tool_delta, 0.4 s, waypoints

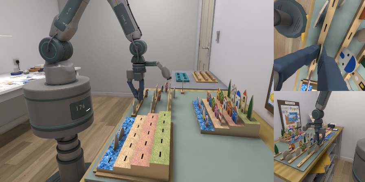R 7 286 821, 0 100 0, 98 0 -20, 2. Base. Camera 335, -1 29 96, 100 3 0

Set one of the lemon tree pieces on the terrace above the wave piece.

R499500469500500500498 B500500500
